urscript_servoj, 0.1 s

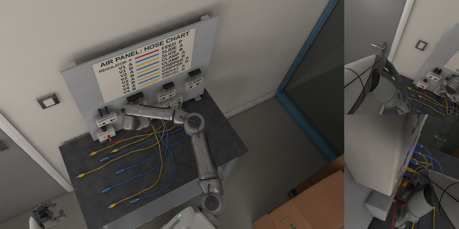R joints 90 53 -81 75 -107 101 -30, 718 -281 80, 35 9 -93, -25 -95 -19, 11, tips 16 31 122, 18 70 124, 7 47 80, -11 44 71. L joints 102 110 -64 109 -53 60 -115, 463 277 447, 15 -79 -59, -97 -24 8, 13, tips 16 -30 122, 18 -72 123, 7 -47 80, -11 -43 71. Torso joints 528. Base. Camera 10 137 1598, 36 -35 -87, -66 -75 2
servoj([1.5763, 0.9336, -1.4093, 1.3123, -1.8703, 1.7613, -0.5302]) # right
rq_move(228) # right
set_thumb([0.016, 0.031, 0.122]) # right
set_index([0.018, 0.070, 0.124]) # right
set_middle([0.007, 0.047, 0.080]) # right
set_ring([-0.011, 0.044, 0.071]) # right
servoj([1.7763, 1.9253, -1.1185, 1.9023, -0.9263, 1.0404, -2.0147]) # left
rq_move(224) # left
set_thumb([0.016, -0.030, 0.122]) # left
set_index([0.018, -0.072, 0.123]) # left
set_middle([0.007, -0.047, 0.080]) # left
set_ring([-0.011, -0.043, 0.071]) # left
set_torso([0.528])
set_base([0.000, 0.000, 0.0000])

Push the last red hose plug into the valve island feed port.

servoj([1.5750, 0.9318, -1.4097, 1.3145, -1.8697, 1.7637, -0.5224]) # right
rq_move(226) # right
set_thumb([0.017, -0.030, 0.123]) # left
set_index([0.018, -0.072, 0.124]) # left
set_middle([0.007, -0.047, 0.079]) # left
set_ring([-0.011, -0.044, 0.070]) # left
